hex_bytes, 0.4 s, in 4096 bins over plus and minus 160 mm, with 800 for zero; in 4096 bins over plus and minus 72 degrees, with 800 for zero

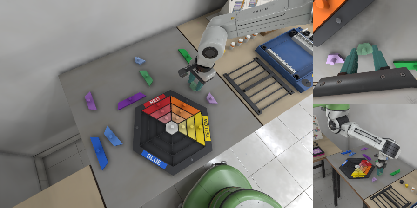R 170 576 354, 0 100 0, -59 0 81, 38. Base. Head -45 66. Camera 607, 0 91 41, 100 0 0

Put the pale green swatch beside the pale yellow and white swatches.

803800847800800800FFF800800800800800
